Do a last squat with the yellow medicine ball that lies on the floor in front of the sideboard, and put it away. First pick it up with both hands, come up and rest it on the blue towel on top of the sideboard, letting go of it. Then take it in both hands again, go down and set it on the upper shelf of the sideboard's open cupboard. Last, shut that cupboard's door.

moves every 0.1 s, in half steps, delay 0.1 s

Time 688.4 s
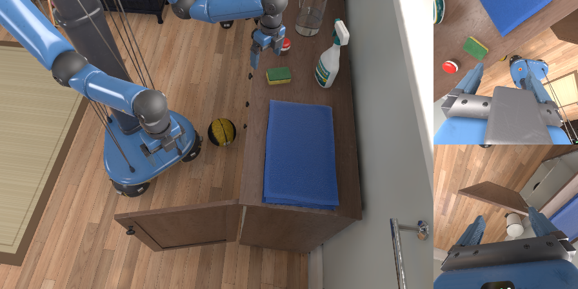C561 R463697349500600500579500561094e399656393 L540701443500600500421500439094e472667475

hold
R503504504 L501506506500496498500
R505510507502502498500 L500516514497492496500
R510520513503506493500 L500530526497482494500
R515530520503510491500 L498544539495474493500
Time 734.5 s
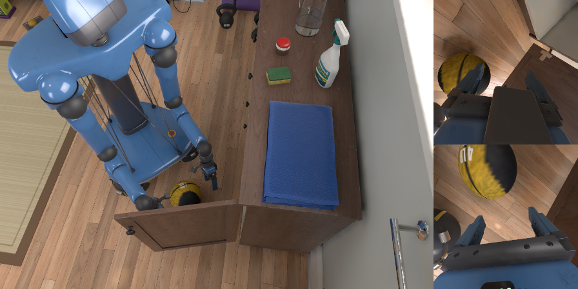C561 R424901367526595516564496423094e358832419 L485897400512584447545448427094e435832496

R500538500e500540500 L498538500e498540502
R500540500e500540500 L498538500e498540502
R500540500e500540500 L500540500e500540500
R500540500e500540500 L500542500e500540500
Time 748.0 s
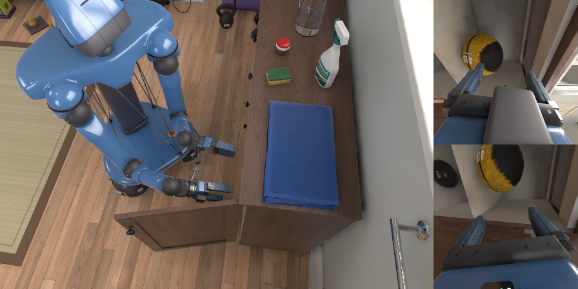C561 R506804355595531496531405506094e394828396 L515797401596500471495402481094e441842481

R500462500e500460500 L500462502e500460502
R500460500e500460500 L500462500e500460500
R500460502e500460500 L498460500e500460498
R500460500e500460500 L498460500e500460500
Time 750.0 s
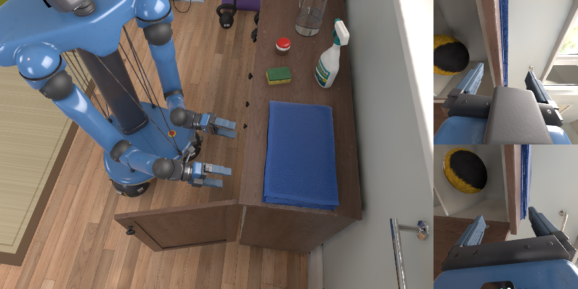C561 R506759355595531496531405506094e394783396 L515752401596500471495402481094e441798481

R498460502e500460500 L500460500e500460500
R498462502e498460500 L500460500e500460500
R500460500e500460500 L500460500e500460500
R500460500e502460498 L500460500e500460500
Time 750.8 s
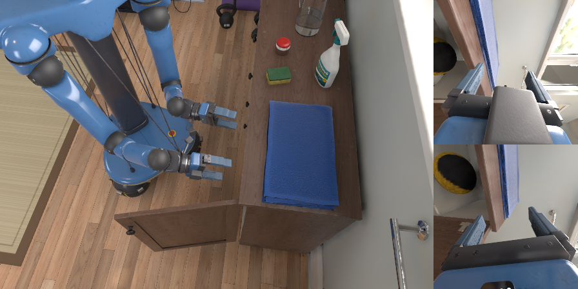C561 R506741355595531496531405506094e394765396 L515735401596500471495402481094e441780482

R500486500e498484500 L498486500e500482500
R500494500 Le500494498
L500496500
hold
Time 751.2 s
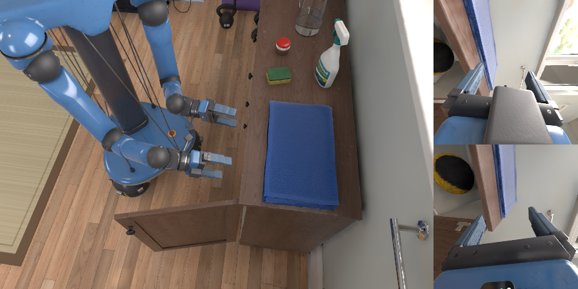C561 R506738355595531496531405506094e394761397 L515732401596500471495402481094e441775483

hold
hold
R493498491500498502500
R483498480
R472498466499496504500 L500498498
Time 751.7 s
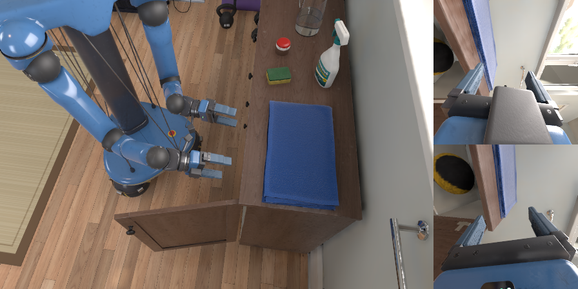C561 R505738354595532497532405506094e394761396 L515732401596500471495402481094e441776482

R463498455499494506484
R450498441499492508500
R441500432499490508467 L498498500
R436504429500490510500
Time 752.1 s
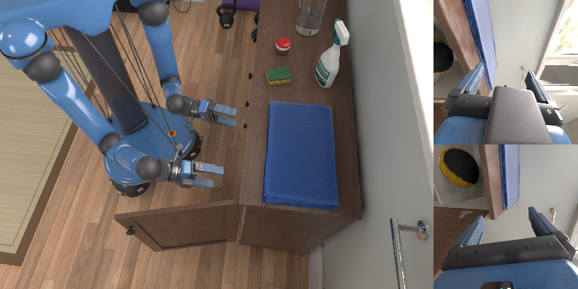C561 R497738344593536500536407508094e392759390 L515731401596500471495402481094e441776482

R436508429498492510460 L500496500
R435516431498492510460 L500496500498500498500
R433522432500490510460
R433528435500490510470
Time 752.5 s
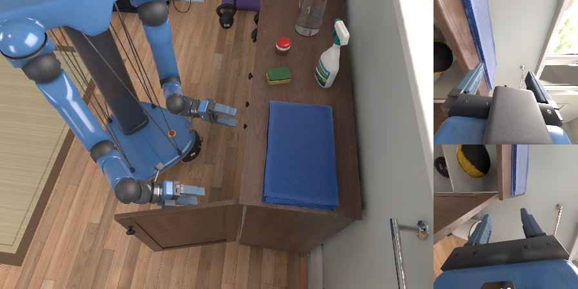C561 R482740328590543506542410512055e388756380 L515731401596500471494402482094e441776482

R432534440500492510468
R431542448499492508500 L500498500
R430548454501490508488
R432554464502490510500
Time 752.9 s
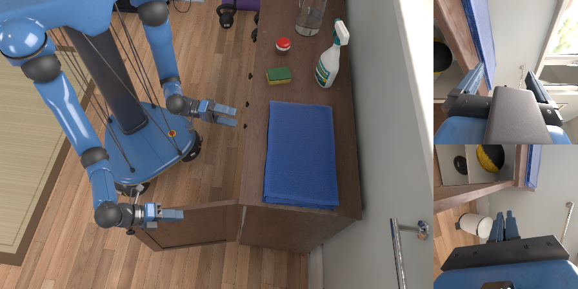C561 R467748315586549513547413515008e382753372 L515731401596499471494402482094e441776482

R436554478501492508500 L498498500
R440554491503492506500
R445554500503492506500 L500498500
R453548507503494506500 L500498500
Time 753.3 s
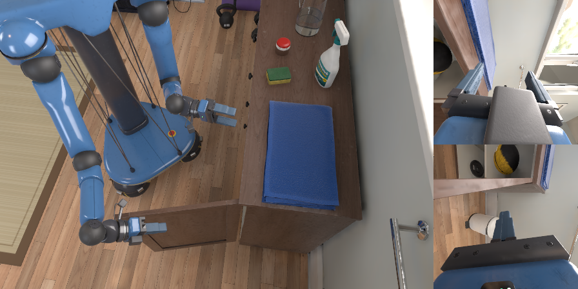C561 R452760310582553520550415517000e375753369 L514731401596499471494402482094e441776482

R461540512503494504500
R472532513502494502500
R481522511
R489510506500500502500
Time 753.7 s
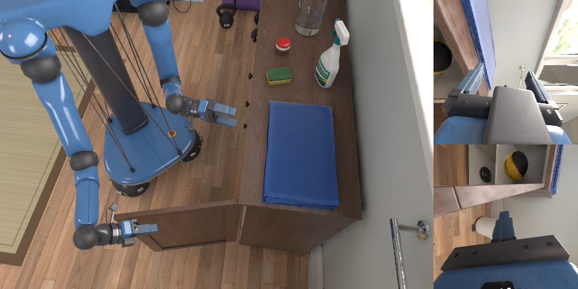C561 R443770312580554525551416518000e371756371 L514731401596499471494402482094e441775482

R496502501500500502500
hold
hold
R498500514
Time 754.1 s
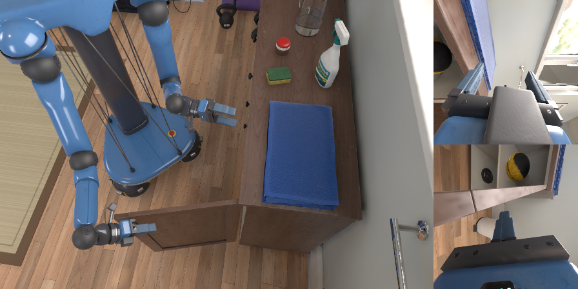C561 R442771312580555525552416518000e371756371 L514731401596499471494402482094e441775482

R496500527502498498500
R496500539502496498500
R493500546501496496500
R492500554503494495500 L500498500
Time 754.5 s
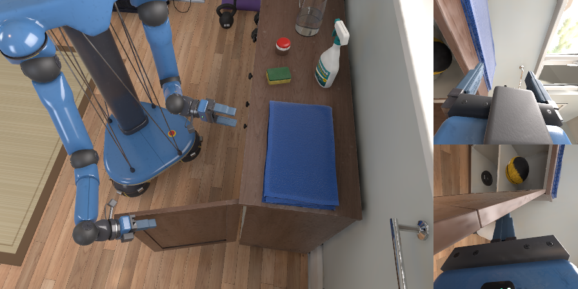C561 R441771318580554527551416518000e370759375 L514731401596499471494402482094e441775482

R494500564505492495500
R496500576503492493500
R497500585505492491500
R503498597504490489500
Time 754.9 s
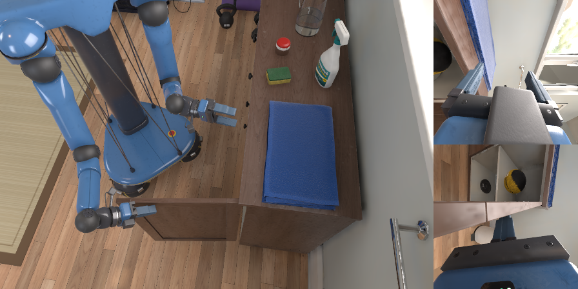C561 R440772331580550532547414518000e367765385 L514730401596499471494402482094e441775482

R510498602504490489500
R520498604504490489500
R528498603504490489500 L500498500
R534498600502490490500
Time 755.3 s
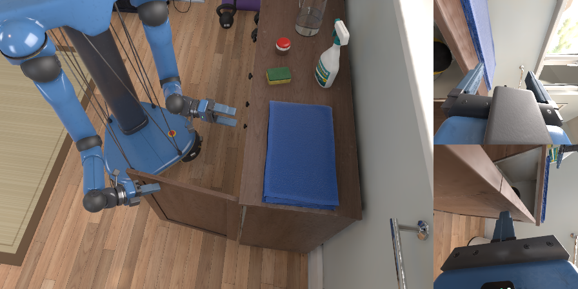C561 R442771354582543539538410519000e364772400 L514730401596499471494402482094e441775482

R541498597502492490500
R549498594502492490500
R555500591502492490500 L498498502
R562500585503492491500
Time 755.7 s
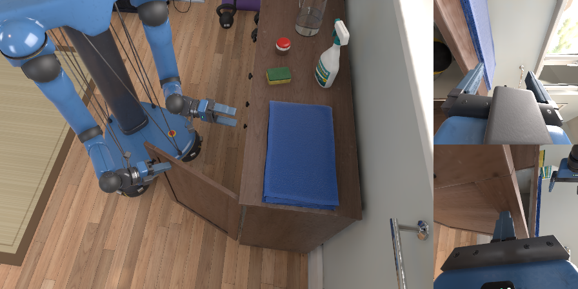C561 R452771376582536545530407519000e361775413 L514730401596499471494402482094e441775482

R567498581503494491500 L500498500
R572498574502494490500
R578500569500496490500 L500500500498500500500
R585500562500498490500 L500500500
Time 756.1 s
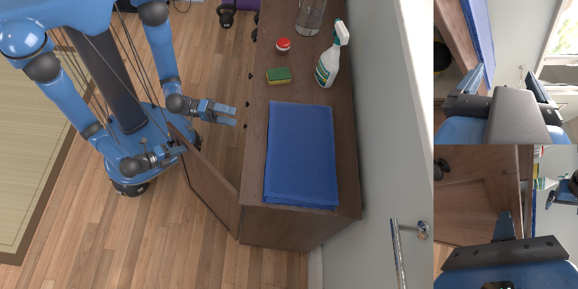C561 R467771394582529550522404519000e362775417 L514730401596499471494402482094e441775481

R590500557501498492500
R593498550499498492500 L500498500
R598498543499500492500
R601498535499502492500
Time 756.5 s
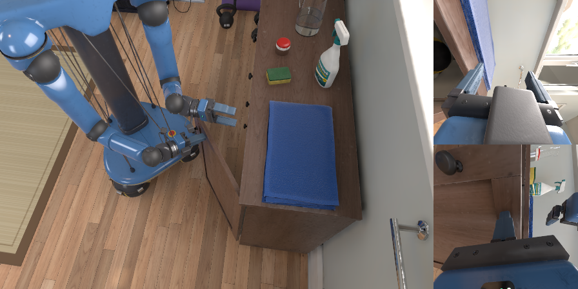C561 R486771407582524552516403519000e370774416 L514730401596499471494402483094e441775481

R602500529499504494500
R596500519497504496500
R589500510495506497500
R576498504
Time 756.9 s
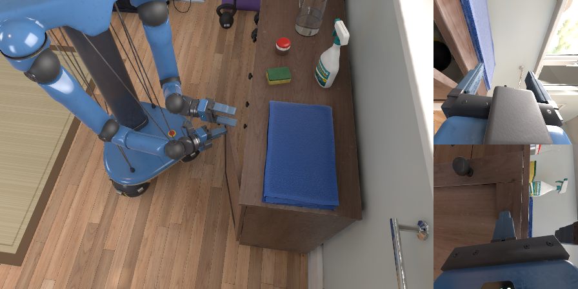C561 R508771414584520550511403520000e384770413 L514730401596499471494402483094e441775481

R563498500498504498500
R550498496498506498500
R540500498
R532498499498504500500
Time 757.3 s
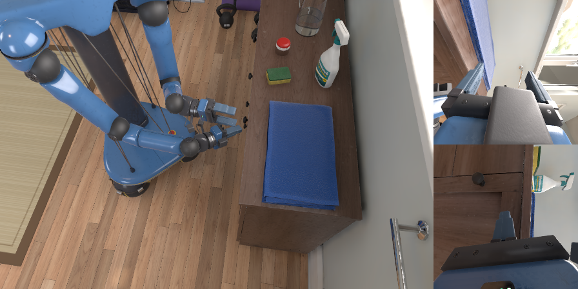C561 R522771415586520547510403521000e395765412 L514730401596499471494402483094e441775481

R522498499498502500510
R502502500498500500507
R482504503500500498540
R457506507499498496540
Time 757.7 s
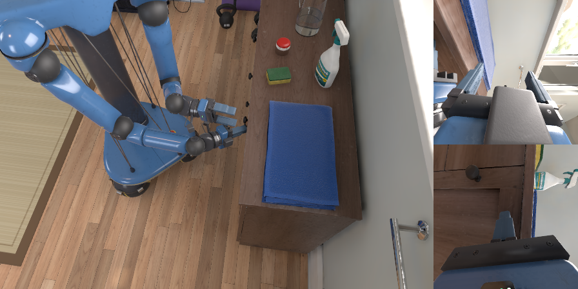C561 R526771415587520546511403522000e399762411 L514730401596499471494402483094e441775481

R436508508499496494540
R429508509501494494540
R433506510501494494540 L500500500
R447504508499496494540
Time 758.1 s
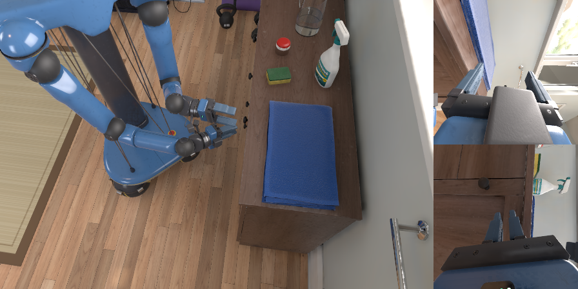C561 R514773417586517548507403522025e388768414 L514730401596499471494402483094e441775481

R464502506499498496540
R484500502500498500540
R496500501500500500529
R500500500
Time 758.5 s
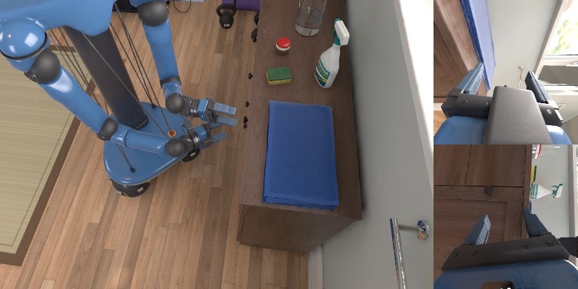C561 R505773418586515550504403523080e380771415 L514730401596499471494402483094e441775481

hold
hold
hold
hold
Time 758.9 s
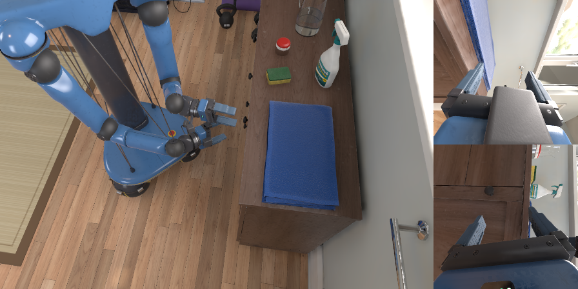C561 R505774418586515549504403523094e380771416 L514730401596499471494402483094e441775481

hold
hold
hold
hold
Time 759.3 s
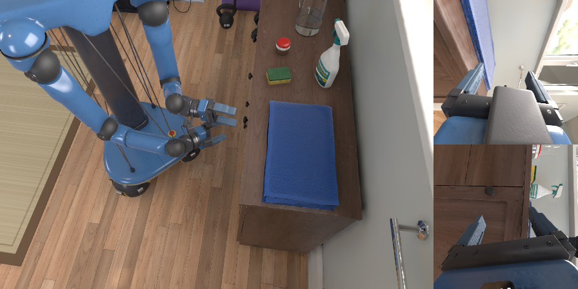C561 R505774418586515549504403523094e380771416 L514730401596499471494402483094e441775481

hold
hold
hold
hold
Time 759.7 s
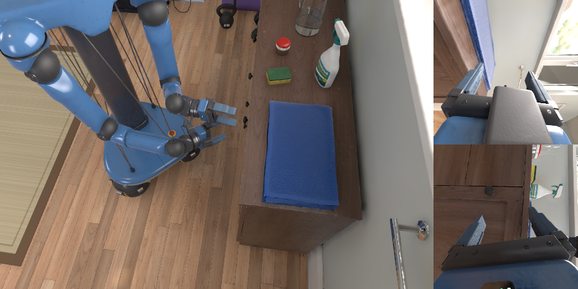C561 R505774418586515549504403523094e380771416 L514730401596499471494402483094e441775481

done
